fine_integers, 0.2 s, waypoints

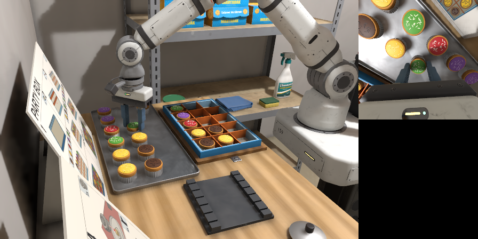R 668 -77 816, 0 0 -100, 78 -63 0, 41. Base. Camera 760 723 1250, -25 -85 -46, -96 27 2
66783,-7725,81551,28327,13492,-45,4098,0,0,0

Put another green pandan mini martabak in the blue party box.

66734,-7730,83067,28328,13492,-40,4055,-4,-1,0
